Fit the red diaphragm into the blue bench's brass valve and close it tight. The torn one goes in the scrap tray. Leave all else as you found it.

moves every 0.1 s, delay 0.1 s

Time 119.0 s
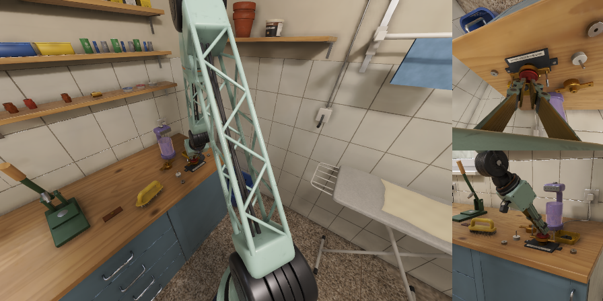C536 R448658458472578556410500456012e486480376

hold
hold
R499501500
R499501500500500500511
R500501500
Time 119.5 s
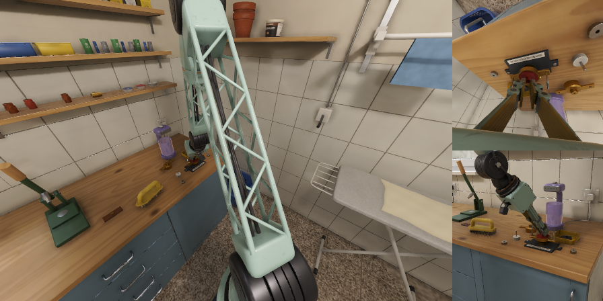C536 R448659458472578556410500456012e485481377

hold
hold
hold
hold
R500491500
R500481500500500500496
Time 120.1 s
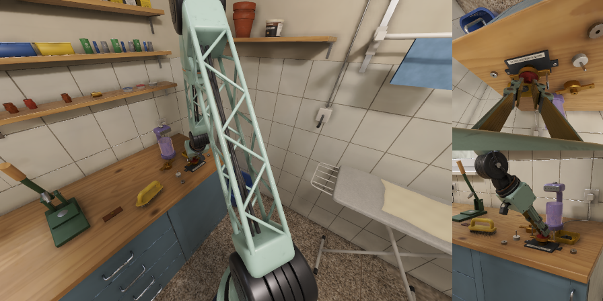C536 R448659458472578556410500456024e485481377

R500470499
R499466500
R498470498500499500500
R496478494500498500500
R487488484500498500500
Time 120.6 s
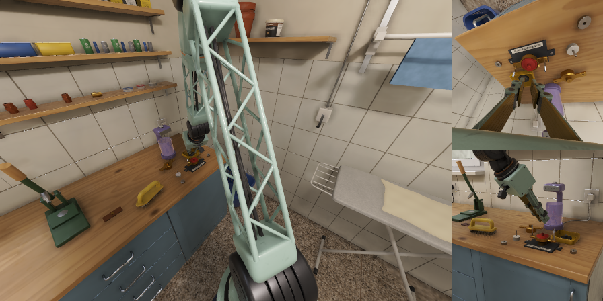C536 R448644457472578556411500455020e490472366

R478495473500497500500
R470501464500496500500
R468506460500496500500
R468513461500495501500
R471520464500495501500
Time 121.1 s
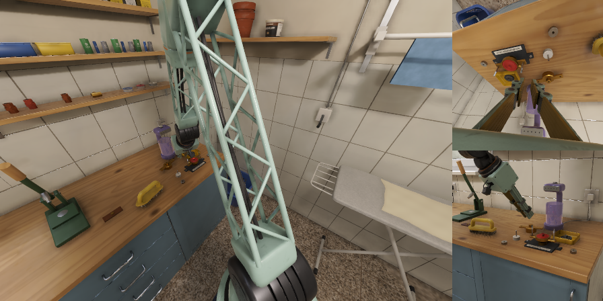C536 R436643443469578555413501451020e483468357

R480526475500496501500
R487527484499497501500
R494523493499497501500
R498515497
R500507499
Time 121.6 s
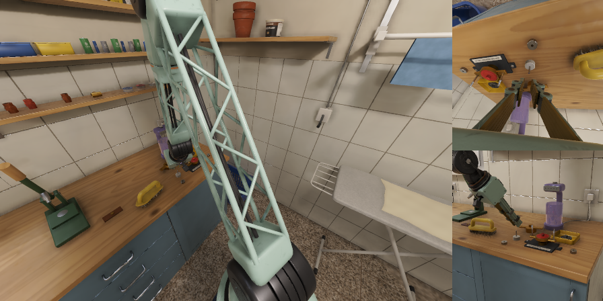C536 R426656430466577554416501445020e471475361

hold
hold
hold
hold
hold
R500507501
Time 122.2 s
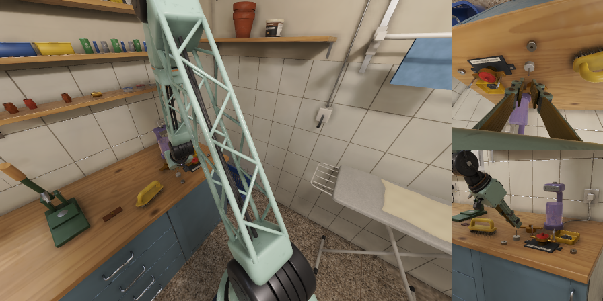C536 R426657430465577553417500445020e470477363

R500514501
R499518501
R500517500
R500513500
R501510500
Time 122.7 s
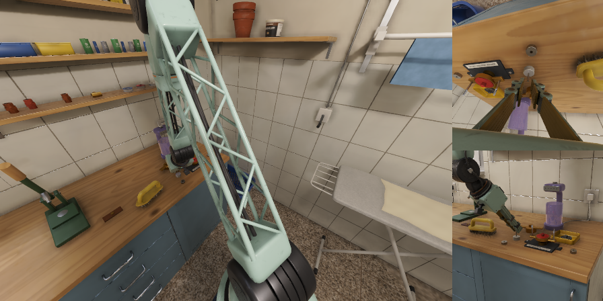C536 R426663431465577553417500445020e467482368

hold
R500501500
hold
R500501500499500499480
hold
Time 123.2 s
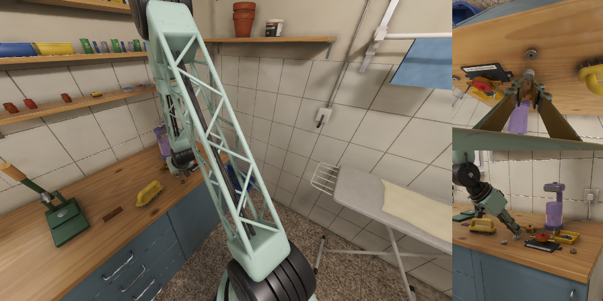C536 R426666431465577553417500445020e466484370

R500500500500500500500
hold
hold
hold
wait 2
R500492500
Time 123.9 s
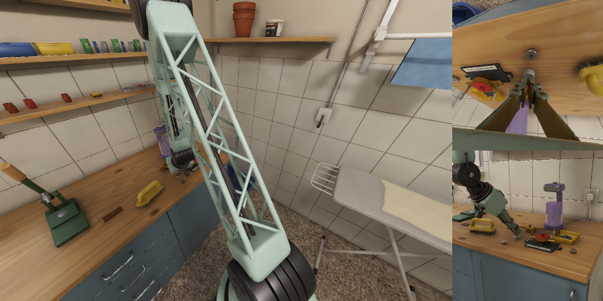C536 R426666431465578553417500445004e466484370

R500483501500501500500
R502471502500502500500
R504462505500503500500
R510457511500504499500
R515459519500505499500
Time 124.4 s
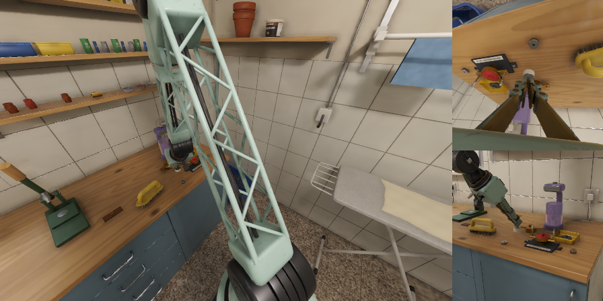C536 R427652432467577554415500448004e472475361

R521467527500505500500
R526475533500505500500
R529485536501505500500
R528494535501505500500
R524499531501505500500
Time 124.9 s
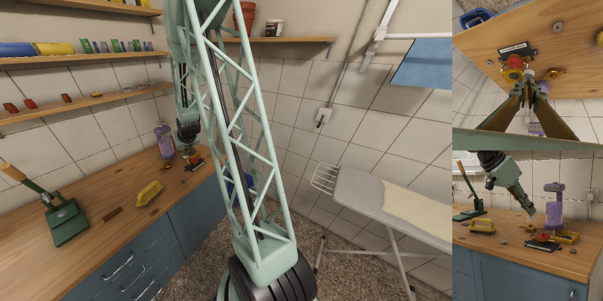C536 R440638448471578555411499455004e487466355

R520503524501505499500
R512509516
R507515508
R502521503501501500500
R500524500
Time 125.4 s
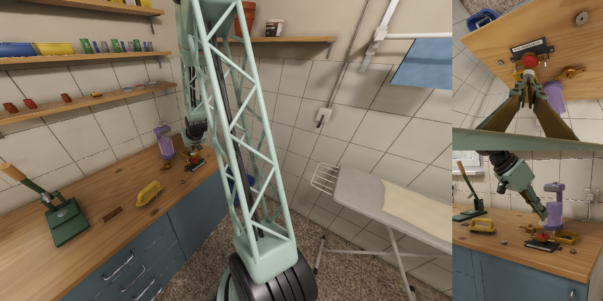C536 R448642458475578557409500459004e490469362

R500520500
R500512499
R500505500
hold
R500500500
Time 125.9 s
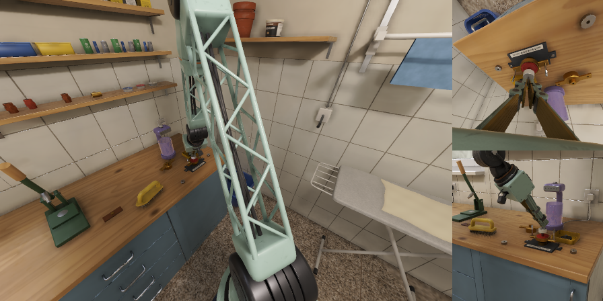C536 R448650458475578558408500460004e487475369

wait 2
R500503500
R500506501
R500508501
R500507500
R500504500
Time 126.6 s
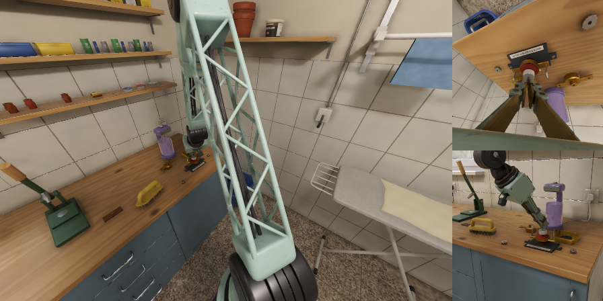C536 R448652458475578557408500460004e486476371

hold
hold
R500503500
R500506500500500500514
hold
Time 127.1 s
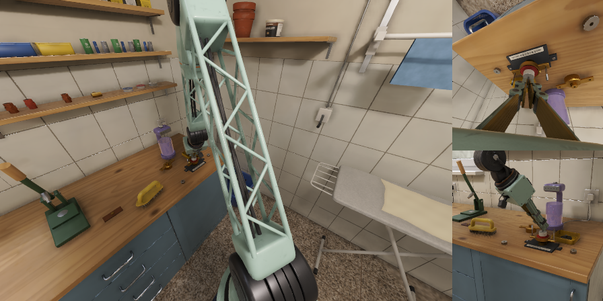C536 R448654458475578557408500460004e486477372

hold
hold
hold
hold
R500492500
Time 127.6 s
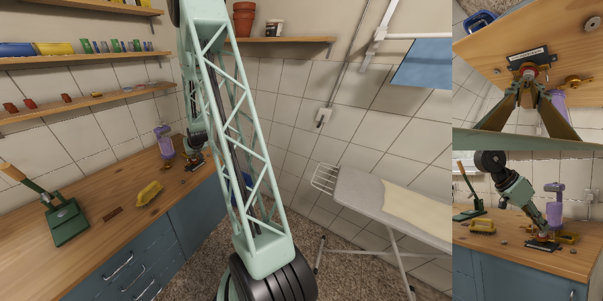C536 R448655458475578557408500460020e485478373

R499483500500500500518
R499476499
R496477500500499500500
R485484498500497500500
R472491496500495500500
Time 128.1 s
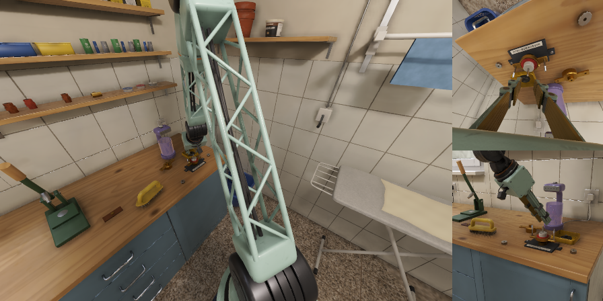C536 R447645458474578557409500459038e488472366

R458498494500492500500
R450500493501490501500
R446504492501490501500
R445507492501489501500
R448512493501489502500
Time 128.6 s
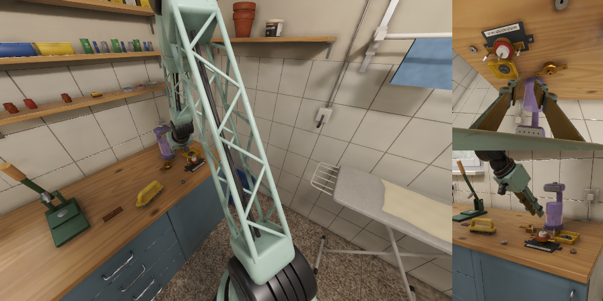C536 R425644455467578554415501447038e479473363

R453518493500490502500
R464523495500491502500
R476524496500492502500
R490521498500494502500
R496515499
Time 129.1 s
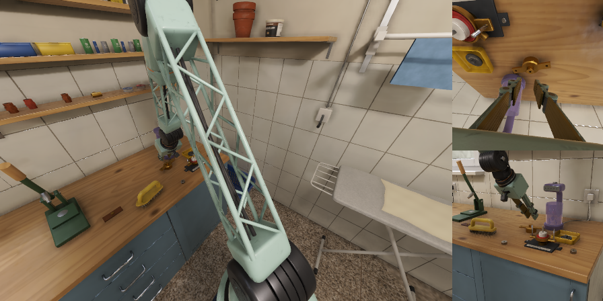C536 R402655452458577548426501433038e466482368

R500507500
hold
R501501500
hold
hold
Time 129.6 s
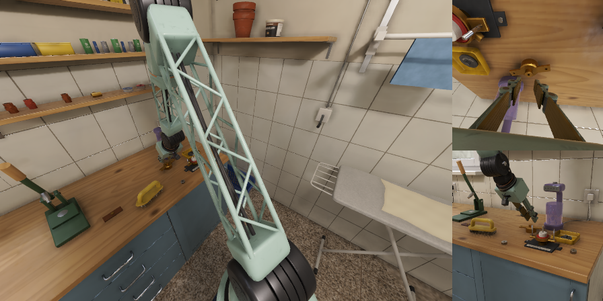C536 R402658452456577547427500432038e465485372

hold
R500507500
R500514499500499500500
R500515500
R501510500
hold
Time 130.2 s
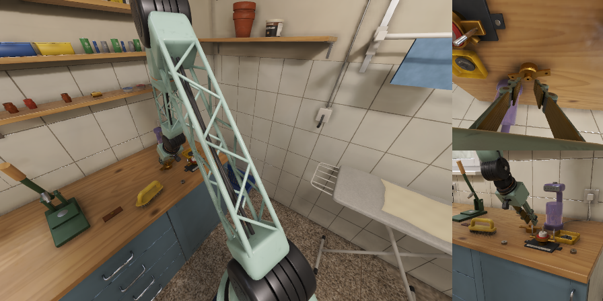C536 R402663452456577547427500431038e464488375

R500502500
hold
R499500500500500500462
hold
hold
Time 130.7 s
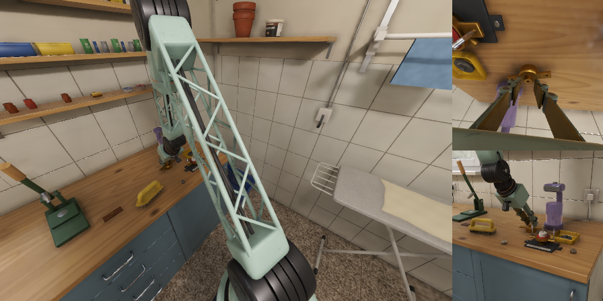C536 R402664452456577547427500431038e463490376

hold
hold
hold
hold
hold
R501492500
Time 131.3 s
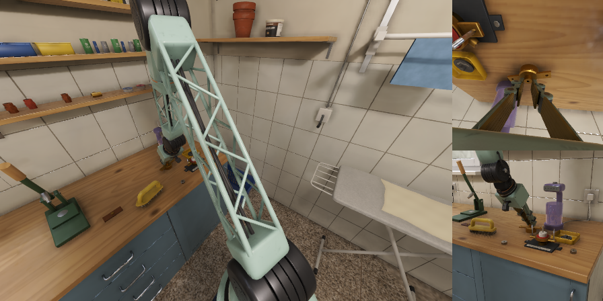C536 R402664452456577547427500431021e463489376

R501483500500501500500
R505470500500503500500
R510461501500505500500
R521457502500506500500
R530460504500506500500
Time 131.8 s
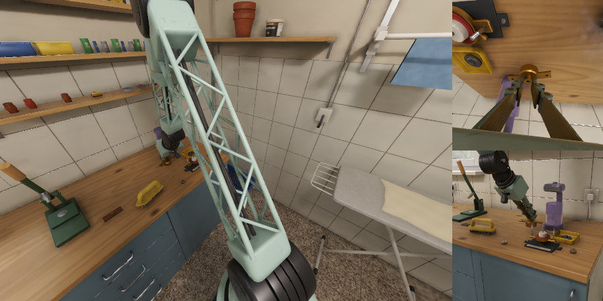C536 R405653452458576549424500434021e468481368

R539470507500506500500
R546478507500506500500
R549486507501506500500
R550491508501507499500
R548496508500507499500
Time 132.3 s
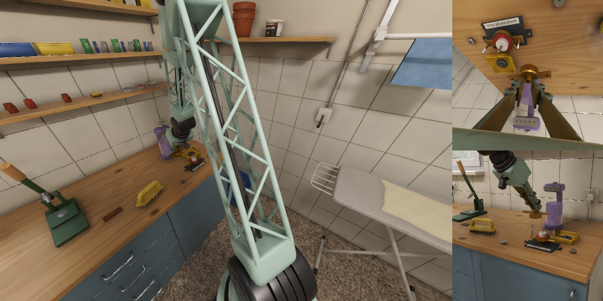C536 R426638455462576553418499443021e484470360

R543500506500506499500
R535503505500505499500
R526505504500504499500
R515512503500503498500
R506517502
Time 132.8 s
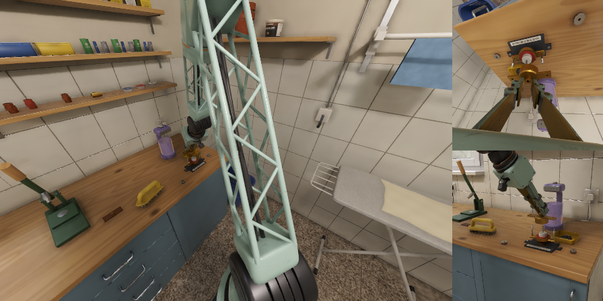C536 R447638457467576556413499450021e494468361

R501516501
R500511500
R499505499
hold
hold
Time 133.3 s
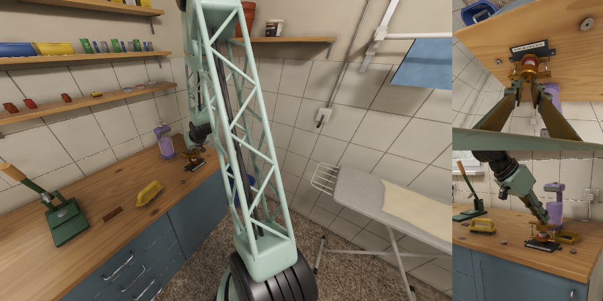C536 R448645458469576557412501452021e491472366

hold
R501503500
R501507500
R500509500
R500508500
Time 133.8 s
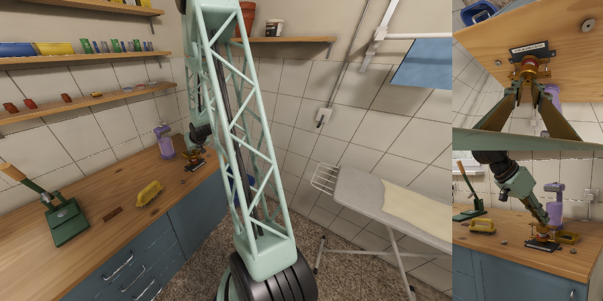C536 R448647458469577556413500452021e491473367

hold
hold
R500499499
hold
hold
R500504500
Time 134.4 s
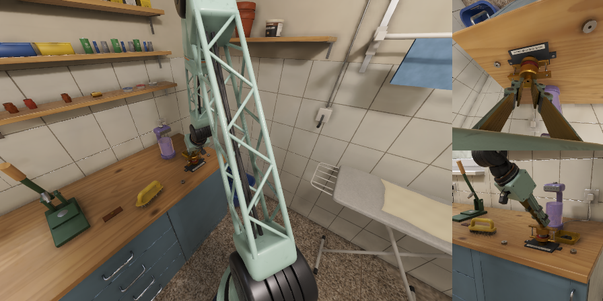C536 R448648458469577556412500452021e490474369

R500509500
R500510500
R500508500500500500516
hold
hold
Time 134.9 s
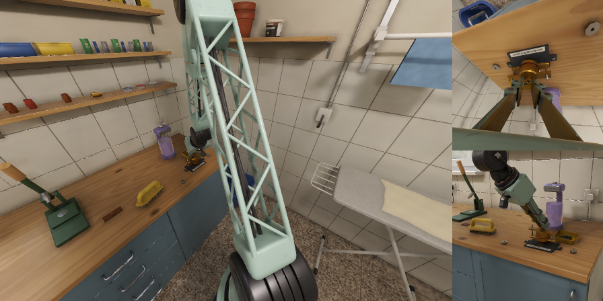C536 R448652458469576557413500452021e489477373

hold
hold
hold
R500491499
R500483500501499500500
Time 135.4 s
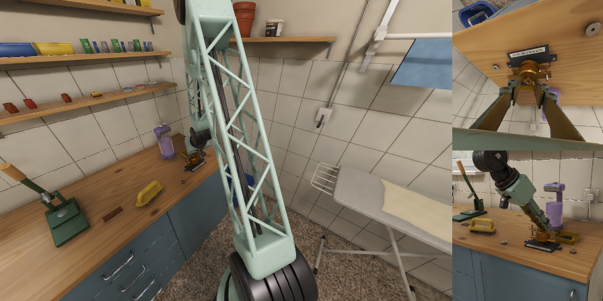C536 R448652458469577556413500452038e489477373

R502478501502497497503
R504481506503493492500
R511487515502487485500
R518493523500483479500
R516499522499486482500
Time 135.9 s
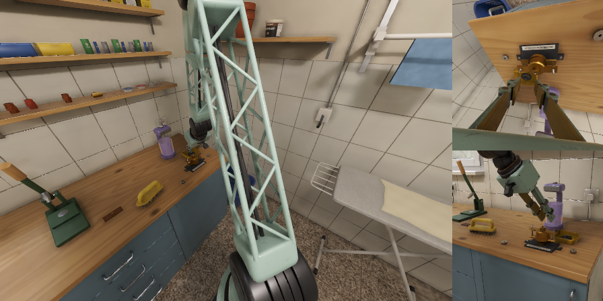C536 R452643462473579555422516439041e492471366

R510499513499491489500
R507500509499494493500
R507501509499495494500
R507502508499495494500
R506501507499495494500
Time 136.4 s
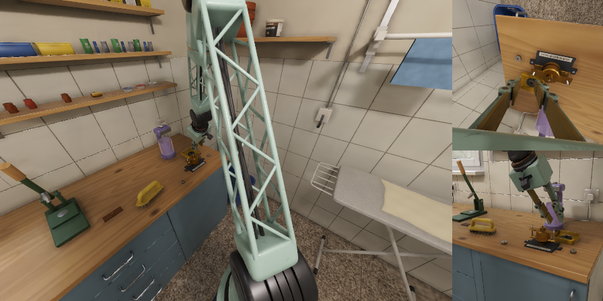C536 R457643468480585548437527427041e494472367

R506500508499495494500
R505500506
hold
R501498502500500500500
R501498501
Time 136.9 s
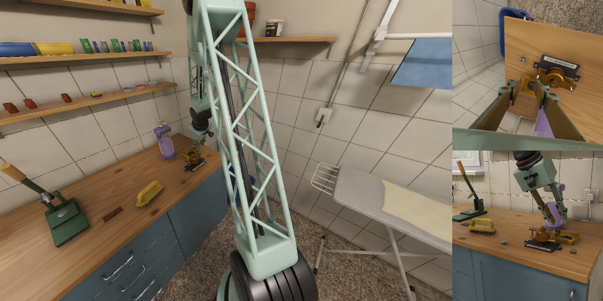C536 R458644471483587546443530423041e494473369

hold
hold
hold
hold
R506500507499496495500
R511501514498492491500
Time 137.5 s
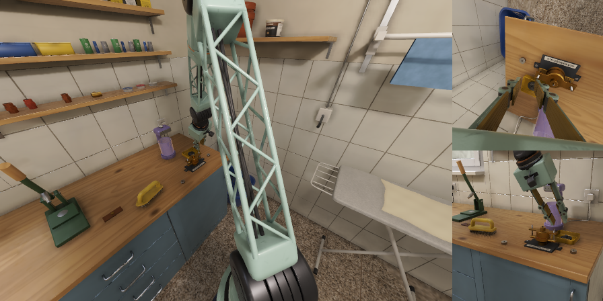C536 R459644471484587546444531423041e494473369

R512505516496490490500
R512505515495489490500
R512506515495488490500
R511507514495488490500
R511510514494487490500
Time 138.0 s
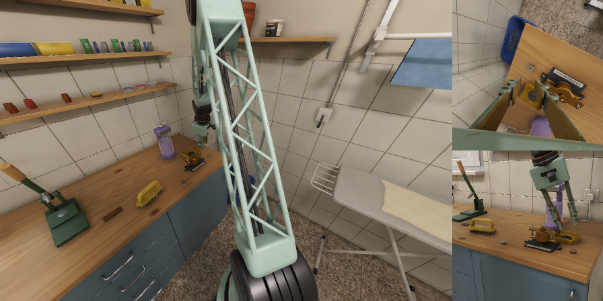C536 R465646479492593536468532411041e495477375

R510517512492484490500
R509524511489481491500
R508528509487479491500
R505530506485477493500
R501530503485478496500
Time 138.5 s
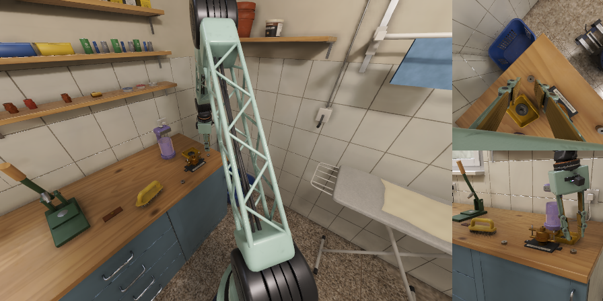C536 R470657485499599515505515401041e494489389

R500524501489484498500
R500514499494491500500
R500506499
hold
hold
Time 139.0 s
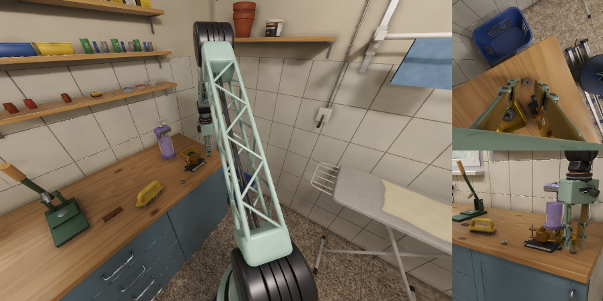C536 R470666485500600500526500404041e493502401

hold
R500506500
R500512500
R500513500
R500509500
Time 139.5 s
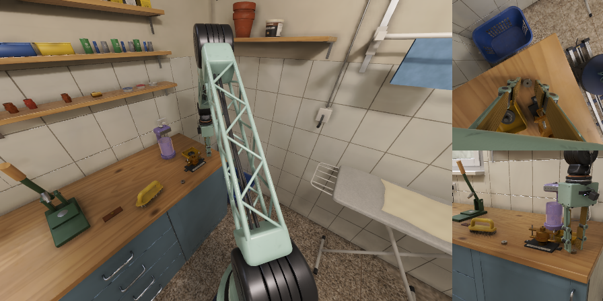C536 R470670485500600500526500403041e493503402

R500505500
hold
hold
R500499500500500500460
hold
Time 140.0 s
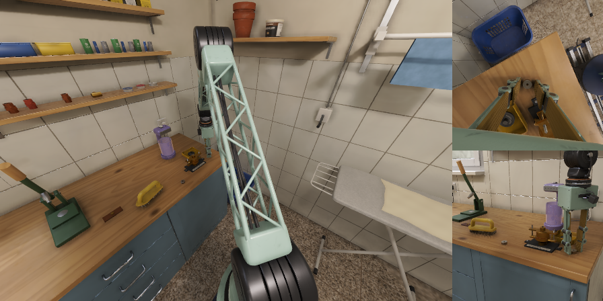C536 R470671485500600500526500403041e492505403

hold
hold
hold
hold
hold
